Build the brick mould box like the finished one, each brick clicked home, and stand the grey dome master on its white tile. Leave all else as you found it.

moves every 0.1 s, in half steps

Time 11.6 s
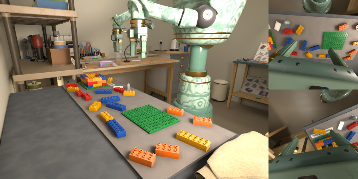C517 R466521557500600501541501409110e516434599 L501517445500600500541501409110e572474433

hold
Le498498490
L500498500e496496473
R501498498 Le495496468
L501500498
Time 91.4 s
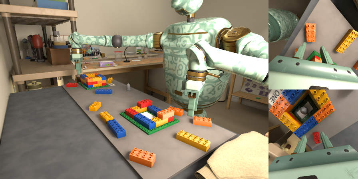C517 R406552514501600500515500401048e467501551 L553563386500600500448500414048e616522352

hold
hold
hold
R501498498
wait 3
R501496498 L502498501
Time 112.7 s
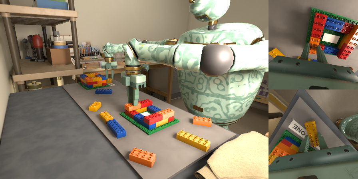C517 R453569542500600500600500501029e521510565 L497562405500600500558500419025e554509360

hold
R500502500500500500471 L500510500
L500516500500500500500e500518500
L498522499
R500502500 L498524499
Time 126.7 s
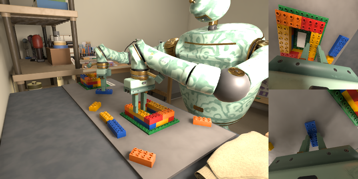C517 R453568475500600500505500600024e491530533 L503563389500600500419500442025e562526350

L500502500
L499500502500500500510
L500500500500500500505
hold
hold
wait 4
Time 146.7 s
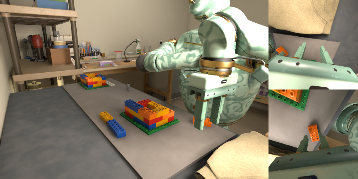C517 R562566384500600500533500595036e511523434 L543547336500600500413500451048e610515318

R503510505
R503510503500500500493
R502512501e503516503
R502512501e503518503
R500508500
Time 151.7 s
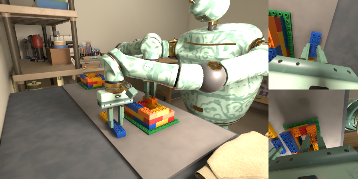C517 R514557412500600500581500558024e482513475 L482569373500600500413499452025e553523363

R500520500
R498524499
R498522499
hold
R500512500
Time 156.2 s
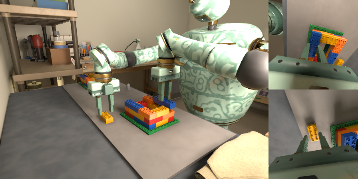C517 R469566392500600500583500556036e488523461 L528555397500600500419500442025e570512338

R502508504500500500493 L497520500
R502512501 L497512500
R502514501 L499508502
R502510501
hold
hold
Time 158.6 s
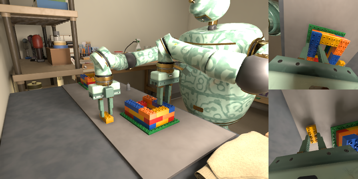C517 R469568393501600500583499556024e489525461 L527558397500600500419500442030e570515339

R499440502500502500500 L501474498500500500517
R509424505500510500500 L512470489
R519426508502522501500 L525474472500500500525
R530434514502538501500 L543478450
R541442520501554498500 L557482433500500500517
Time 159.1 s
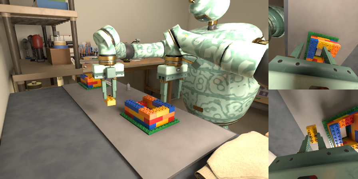C517 R474549395499600500593501536024e486512463 L534551388499600500419500442077e576510333

R551456526501566498500 L571486418e590498442
R557470528501574498500 L577488410e606504444
R559484529501578498500 L573490412e605504456
R560492530501578498500 L564490423
R560504530500578497500 L548494444
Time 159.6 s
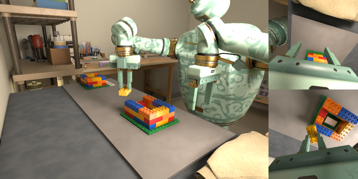C517 R490544402499600500594501466024e483500473 L552548365499600501419500442080e604511319

R557510528500578497500 L533496462
R553516527501570498500e499480517 L517498483
R545520523501560498500
R535524518501546498500 L502500501498500499500
R524522512501530498500
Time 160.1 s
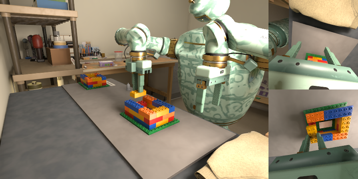C517 R502549408500600500561500421024e483494477 L555547362500600500419500442080e610510318

R512512504500514500500
R503502503
hold
hold
R498502499495500506500
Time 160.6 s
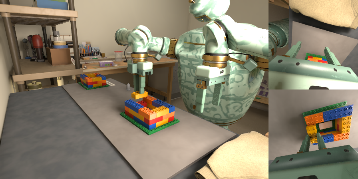C517 R503550409500600500558500419024e483494478 L555547362500600500419500442080e610510318

R497508500490498512500
R499512502491498511500
R502514501
R503510503
R505504504
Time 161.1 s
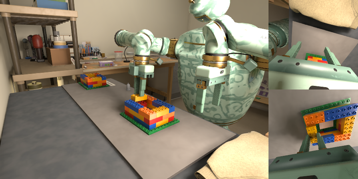C517 R502553409493600495559500419024e482496479 L555548362500600500419500442080e610510318

R503502503504500495500
R500504500508500491500
R498512499508500491500
R500516500505500494500
R500512500 L500498500
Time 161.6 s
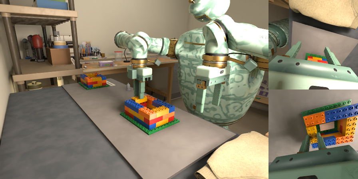C517 R502556409500600500559500419024e482498478 L555547362500600500419500442080e610510318

R500508500
hold
hold
hold
R500508500
R500516500
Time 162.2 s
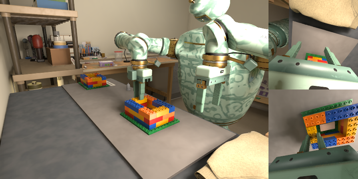C517 R502557409499600500559500419024e482498478 L555547362500600500419500442080e610510318

R500520500
R498524499
R498526499
hold
R500512500
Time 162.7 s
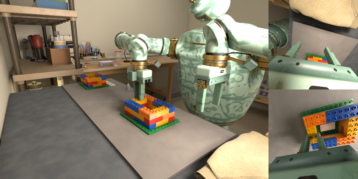C517 R502558409499600500559500419024e482499477 L555547362500600500419500442080e610510318

R500502500
R500500500
R501498498500500500510
R501498498500500500505
hold
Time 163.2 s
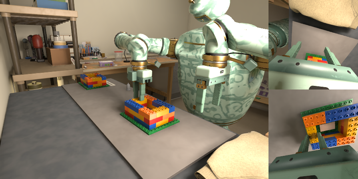C517 R502557408499600500559500419029e482499477 L555547362500600500419500442080e610510318

hold
L502500501
R502500501
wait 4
R500500503
hold
hold
hold
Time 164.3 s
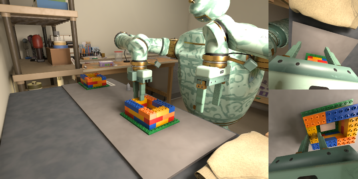C517 R502558409499600500559500419029e482499478 L555547362500600500419500442080e610510318

R500486500
R499472504500500500506
R498470519
R494476536500502500512
R490482561500506500500e491496559
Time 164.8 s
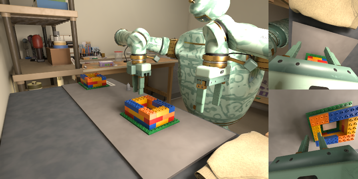C517 R501552415499600500558500418039e482495482 L555547362500600500419500442080e610510318

R485488583500506500518
R480494602501508498500
R478498613501510498500
R479502619501510498500
R478506621501508498500
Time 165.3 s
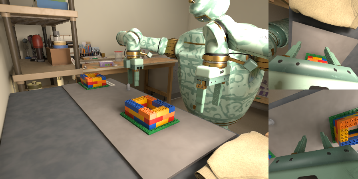C517 R496551441500600499552499414047e482496512 L555547362500600500419500442080e610510318

R478510621503508500500
R478512621502510501500
R478514621502510501500
R479516619503508500500
R479520609503508500500
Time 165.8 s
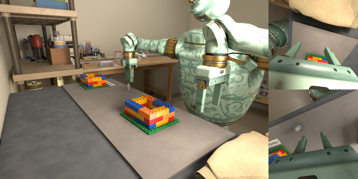C517 R491554474500600499544499410047e497505546 L555547362500600500419500442080e610510318

R483520594501508498500
R488520570
R491520547502502501500
R496512525502502501500
R498504509
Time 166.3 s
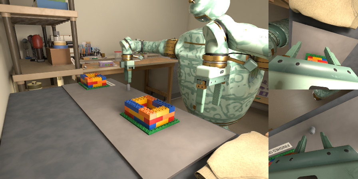C517 R488559490500600499540499408047e511510559 L555547362500600500419500442080e610510318

hold
hold
R505524504502500501492
R507548508
R505548507500500500500
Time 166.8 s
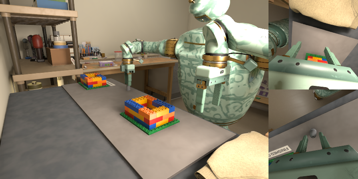C517 R488565491500600500540500408039e511511559 L555547362500600500419500442080e610510318

R503538503
R500524500
R500510500500500500461
hold
hold
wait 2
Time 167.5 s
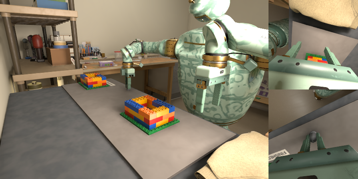C517 R488571491500600500540500408021e512511559 L555547362500600500419500442080e610510318

R500486500
R503472497
R505466484500498500500
R510464465
R516462438500496500500
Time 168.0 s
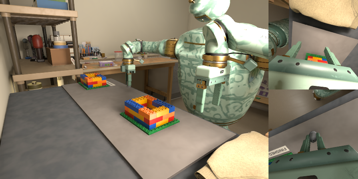C517 R489564488500600500541500409021e508510557 L555547362500600500419500442080e610510318

R524460416500494500500
R527460399500494500500e420466411
R530462386498492499500e423454392
R531464381498492499500
R532466380498492499500
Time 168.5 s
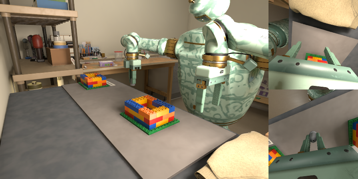C517 R496554459500600501547501412021e488500530 L555547362500600500419500442080e610510318

R532470380498492499500
R532474380497492500500
R532480380497494500500
R532486380497494500500
R532492380497492500500
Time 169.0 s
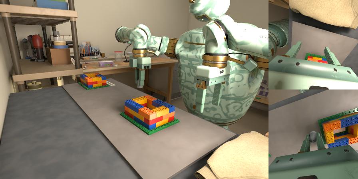C517 R505547426500600501553501415021e481490493 L555547362500600500419500442080e610510318

R530498383497492500500
R527504393497492500500
R524512406497494500500
R517522431497496500500
R511526455e510530459
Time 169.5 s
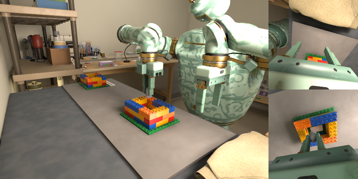C517 R512550399500600501558501419021e487491466 L555547362500600500419500442080e610510318

R505518478e502524481
Re498508499
hold
hold
R498506499500498500500
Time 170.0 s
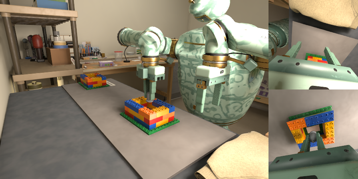C517 R512552396500600500558500419021e488494464 L555547362500600500419500442080e610510318

R496518499
R497532500
R500544500
R500548500
R500544500
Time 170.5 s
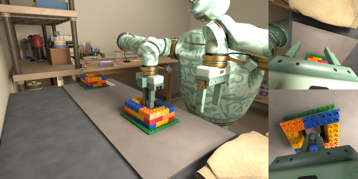C517 R511562396500600500559500419021e487501463 L555547362500600500419500442080e610510318

R502532501
R502520501
R502512501
R500508500
R500506500
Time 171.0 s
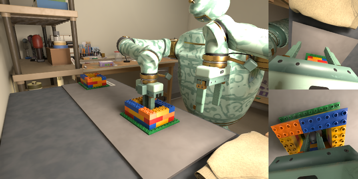C517 R511568396500600500559500419021e487504462 L555547362500600500419500442080e610510318

R502506501
hold
hold
R500502503500500500512 L500484500
R500500503 L503468497500500500507
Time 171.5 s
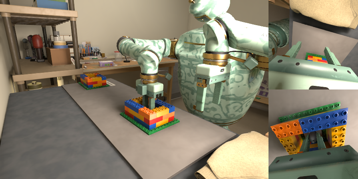C517 R511568396500600500559500419033e487504462 L555545362500600500419500442080e610509318

R502498501 L514462486
R503490500 L529460470500500500513
R501468498 L549460445
R500448500 L562462429500500500507
R502438501 L554464439e582480504
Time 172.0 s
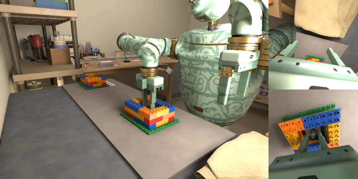C517 R512560396500600500559500419033e487500463 L566535349499600500419500442100e626503317

R499432504500500500522 L537466458e556474507
R489430520 L518480481e526478506
R480430538501500498539 L505494497e506490502
R466432565 L500498500
R456432583500500500523
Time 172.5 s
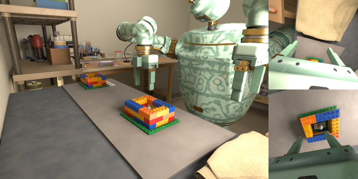C517 R507543404500600500559500419077e486488473 L570531344500600500419500442100e633499318

R463434575
R476442552
R487468526
R497490507
hold
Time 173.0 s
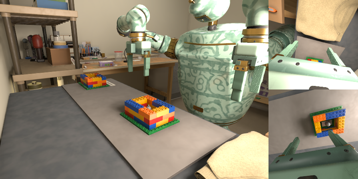C517 R501531416500600500559500419100e485482486 L570531344500600500419500442100e633499318

hold
hold
hold
hold
hold
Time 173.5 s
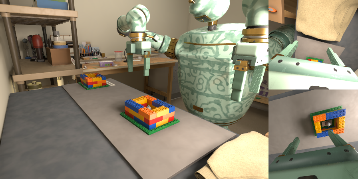C517 R501531416500600500559500419100e485481486 L570531345500600500419500442100e633499318

hold
hold
hold
hold
hold
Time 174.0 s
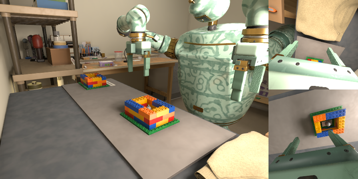C517 R501531416500600500559500419100e485481486 L570531345500600500419500442100e633499318

done
